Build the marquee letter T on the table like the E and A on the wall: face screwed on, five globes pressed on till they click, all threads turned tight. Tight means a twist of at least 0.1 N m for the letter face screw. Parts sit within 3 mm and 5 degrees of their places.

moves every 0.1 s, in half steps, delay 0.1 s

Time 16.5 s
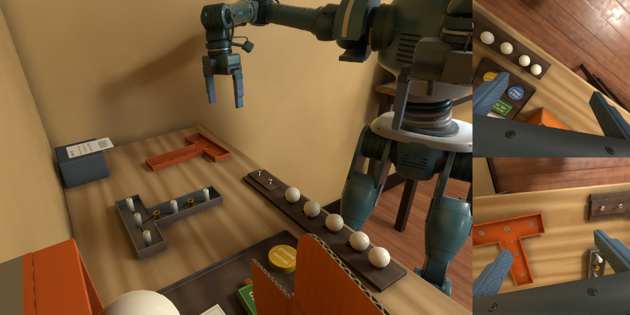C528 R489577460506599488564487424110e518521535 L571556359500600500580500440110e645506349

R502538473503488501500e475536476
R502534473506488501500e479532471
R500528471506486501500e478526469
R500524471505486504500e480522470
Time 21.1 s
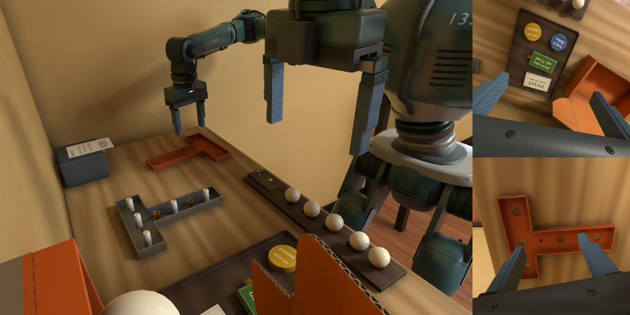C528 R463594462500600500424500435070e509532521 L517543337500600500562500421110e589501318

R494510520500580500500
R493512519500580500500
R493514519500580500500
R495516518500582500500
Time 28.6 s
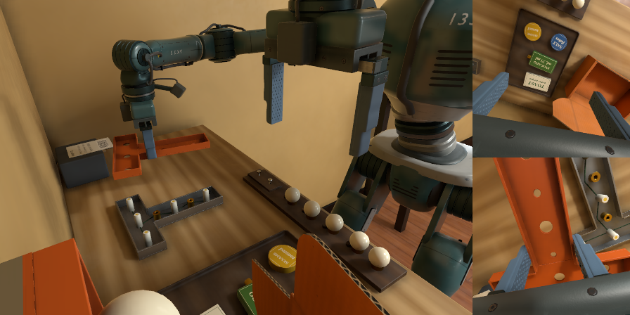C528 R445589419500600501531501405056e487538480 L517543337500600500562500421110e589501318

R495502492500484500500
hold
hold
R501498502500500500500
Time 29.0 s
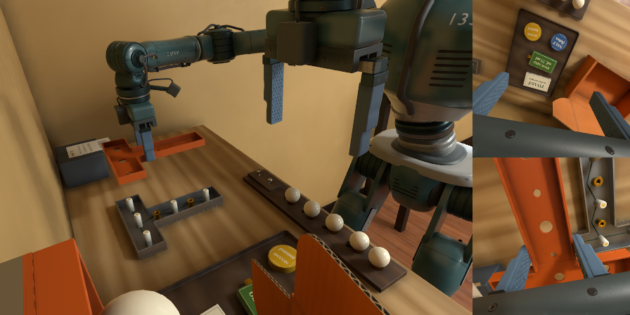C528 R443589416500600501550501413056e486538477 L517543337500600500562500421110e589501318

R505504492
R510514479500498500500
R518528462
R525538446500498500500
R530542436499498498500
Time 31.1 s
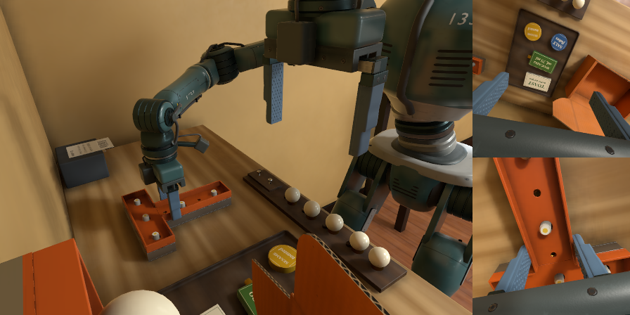C528 R460611391500600501551500414056e487547461 L517543337500600500562500421110e589501318

R564498480
R551498484
R535498487
R519498493
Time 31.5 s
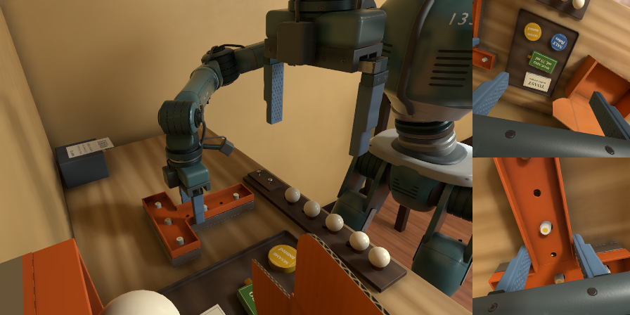C528 R472611387500600501551501414056e487549460 L517543337500600500562500421110e589501318

hold
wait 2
R498500501498500501500
R499502503497500502500
hold
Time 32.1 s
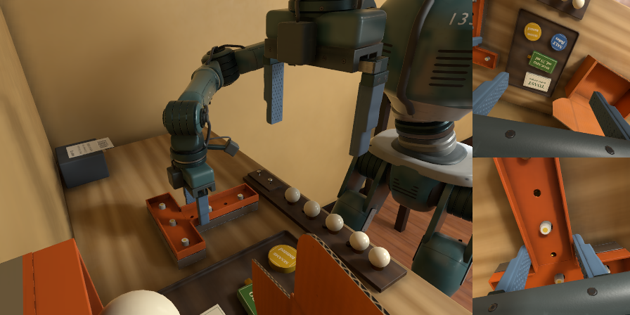C528 R474611387501600501551500414056e487549460 L517543337500600500562500421110e589501318

hold
hold
R500500500500500500514
hold
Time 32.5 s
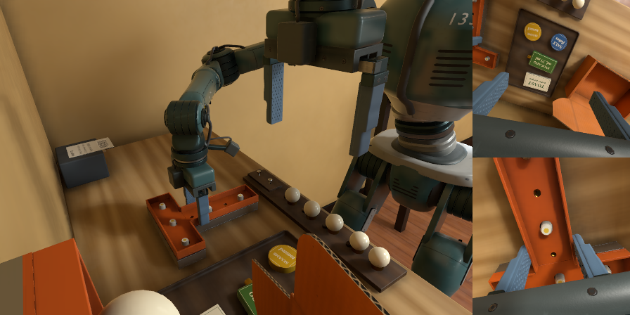C528 R474611387500600500551500414056e487549461 L517543337500600500562500421110e589501318

hold
hold
R500490500
R500474500
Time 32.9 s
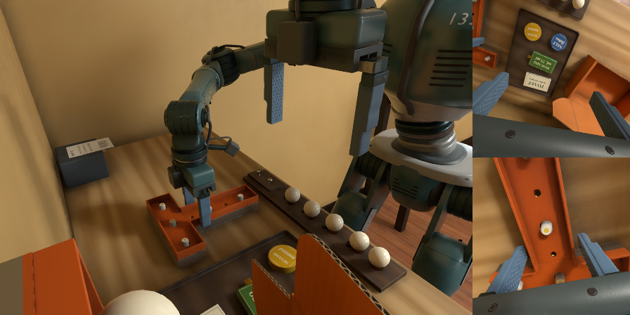C528 R474611387500600500551500414070e487549461 L517543337500600500562500421110e589501318

R510458512500500500460
R529450534500500500460
R547456558500500500460
R559474574500500500468
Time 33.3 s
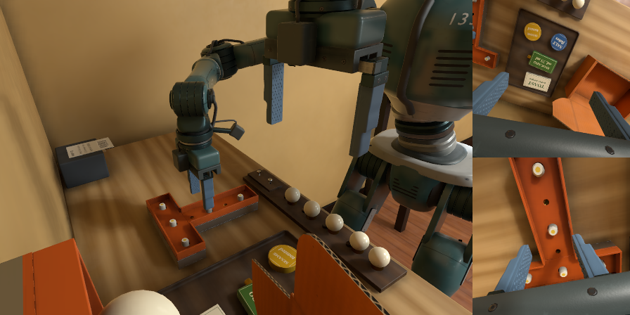C528 R477604390500600499551500414056e486546465 L517543337500600500562500421110e589501318

R569492584
R571502585
R571504585
R571504585502500499500
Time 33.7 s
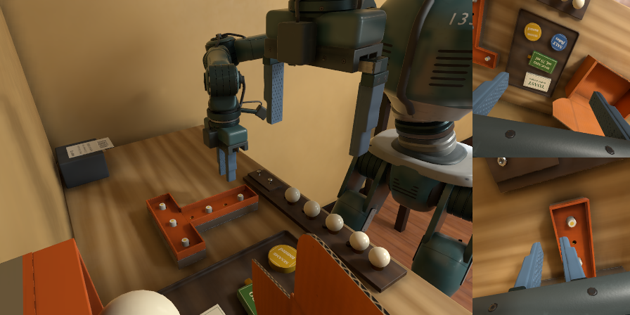C528 R492600408500600499551499414024e488544482 L517543337500600500562500421110e589501318

R569506581
R565508579
R553512563
R533518540
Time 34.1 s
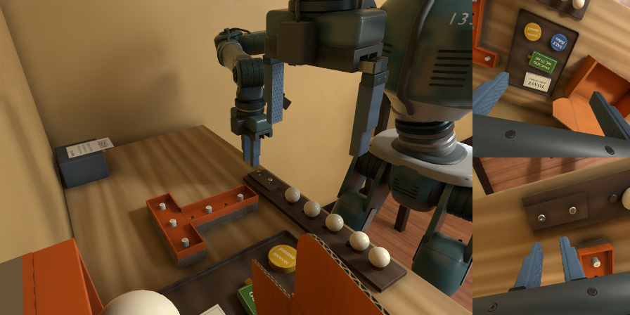C528 R505601423500600499551499414024e494543498 L517543337500600500562500421110e589501318

R516518518
R506510506
hold
R500500500
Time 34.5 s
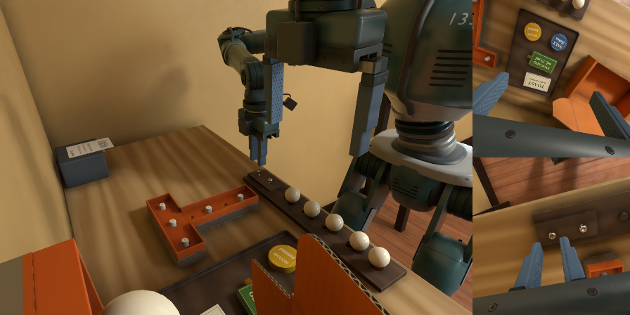C528 R509604429500600499551499414024e496542503 L517543337500600500562500421110e589501318

hold
R500508500501500502500
R502524499
R503536498
R502538499
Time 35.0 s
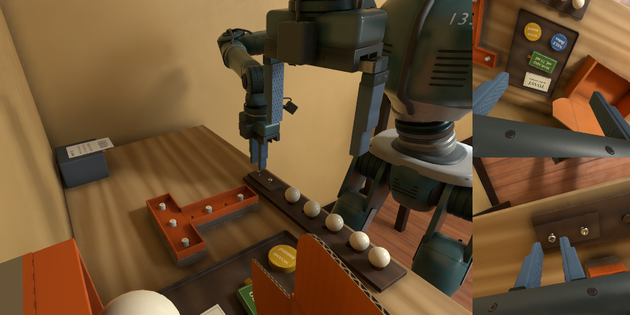C528 R510606429500600500551500414024e496543502 L517543337500600500562500421110e589501318

R501528502
R500514500
hold
hold
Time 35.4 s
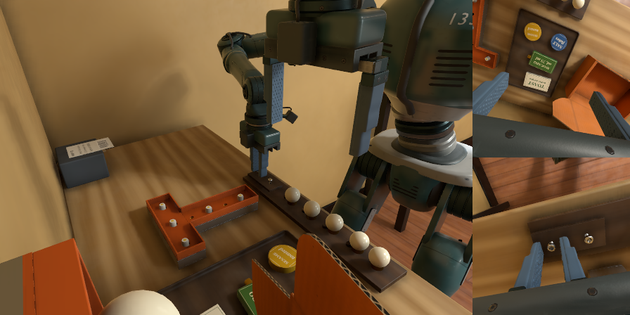C528 R510612429500600500551500414024e496545502 L517543337500600500562500421110e589501318

hold
R500498500500500500476
hold
hold
hold
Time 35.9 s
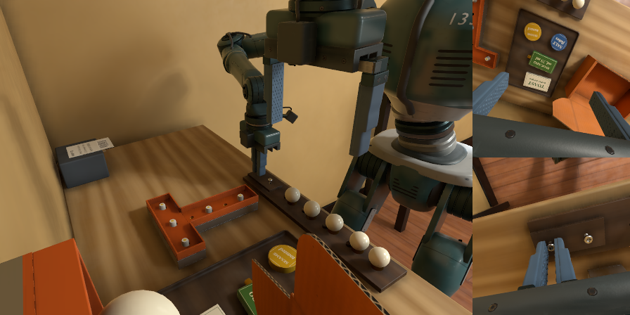C528 R510611429500600500551500414010e496545502 L517543337500600500562500421110e589501318

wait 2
R500492500
R499474498
R484464482
R462464456e478490459
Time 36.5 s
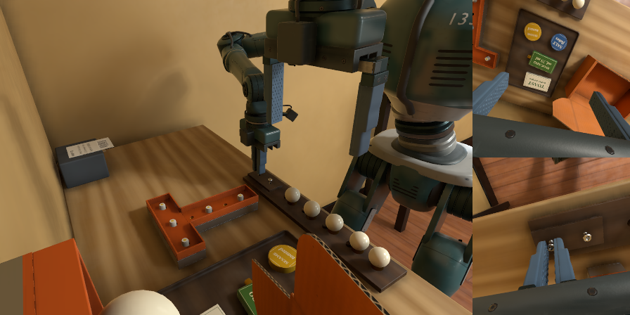C528 R510609429500600500551500414010e496545502 L517543337500600500562500421110e589501318

R443472434
R431482423
R428490418
R427492416
